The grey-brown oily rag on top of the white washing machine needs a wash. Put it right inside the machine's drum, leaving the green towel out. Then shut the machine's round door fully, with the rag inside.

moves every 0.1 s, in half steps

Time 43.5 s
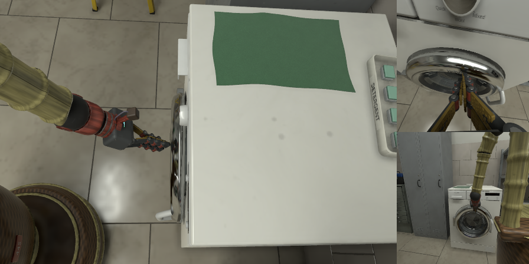C568 R488700323571571500515485402000e412552297

hold
hold
R501494498
hold
R498494499500500500540
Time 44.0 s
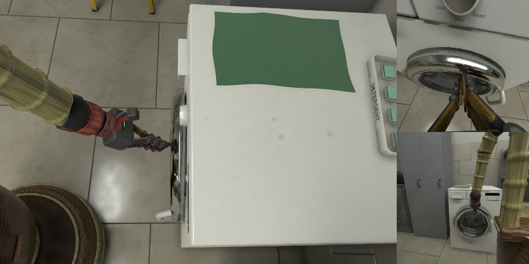C568 R488700323571571500515485402000e412552297

R487490498500500500540
R472482498500500500540
R448468498500500500540
R428454497501500498540
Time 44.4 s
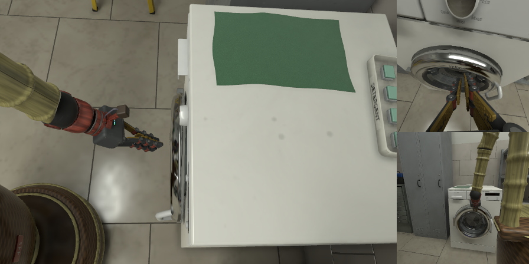C568 R480695323570571500515485402011e408548297

R418438496501500498540
R416430496500500500540
R422430496499500502540
R433440497499502502540
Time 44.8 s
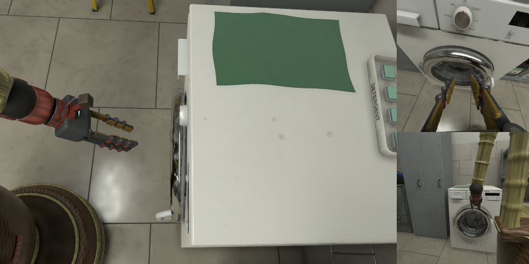C568 R463682322571571501515486402046e395535294

R453456497500502500540
R471472500498500499540
R486488498498500499540
R496494500500500500540
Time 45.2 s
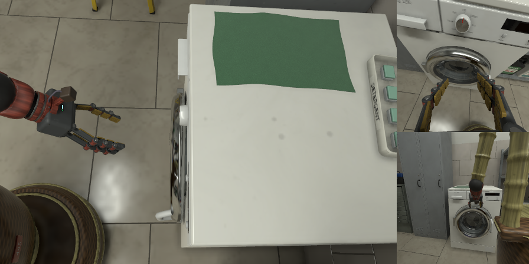C568 R458677322571570500515485402082e389530292

R498498499500500500540
R498496499500500500540
R497496496500500500537
R499496497
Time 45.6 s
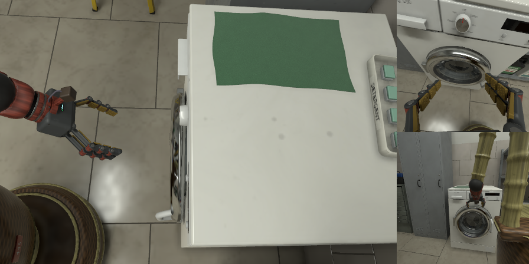C568 R458677322571570500515485402117e389530292

hold
hold
hold
hold
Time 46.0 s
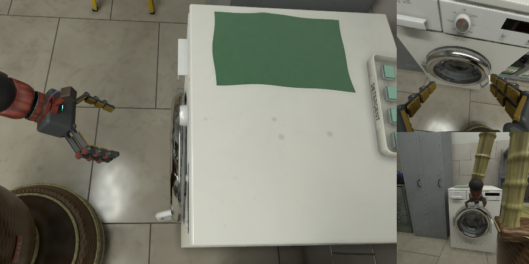C568 R458677322571571500515485402132e389530292

done
